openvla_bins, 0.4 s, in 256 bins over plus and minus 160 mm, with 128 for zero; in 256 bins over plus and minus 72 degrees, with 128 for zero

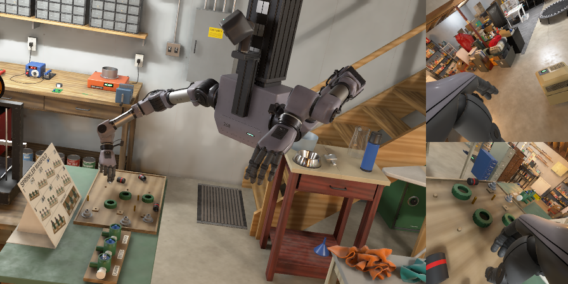R -515 178 2358, -16 92 35, 35 39 -85, 25, tips 15 27 124, 22 67 125, 5 67 125, -11 40 66, -27 38 59. L 136 81 1290, -16 92 36, 62 -18 76, 96, tips 15 12 123, 26 -105 124, 5 -106 125, -16 -106 122, -40 -102 103. Base. Camera 1148, 16 -92 -36

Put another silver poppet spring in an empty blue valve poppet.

122 124 158 128 128 128 67 128 128 128 128 128 128 128 128 128 128 128 128 128 128 128 128 128 128 128 128 128 255 128 128 128 128 128 128 128 128 128 128 128 128 128 128 128 128 128 128
